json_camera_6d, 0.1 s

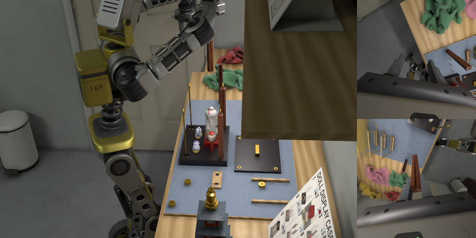R 128 -368 1953, 0 77 64, -91 27 -32, 19. L 42 -409 2273, 6 84 54, 73 33 -60, 57. Base. Camera 1186, -6 -84 -54
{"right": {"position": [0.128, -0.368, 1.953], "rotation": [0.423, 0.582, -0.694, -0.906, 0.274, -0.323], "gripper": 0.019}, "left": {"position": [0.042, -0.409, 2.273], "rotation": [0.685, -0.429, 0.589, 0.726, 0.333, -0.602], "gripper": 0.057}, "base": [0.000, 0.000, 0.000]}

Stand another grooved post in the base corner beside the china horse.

{"right": {"position": [0.103, -0.387, 1.912], "rotation": [0.566, 0.532, -0.630, -0.824, 0.348, -0.446], "gripper": 0.000}, "left": {"position": [0.042, -0.409, 2.273], "rotation": [0.685, -0.429, 0.589, 0.726, 0.333, -0.602], "gripper": 0.057}, "base": [0.000, 0.000, 0.000]}
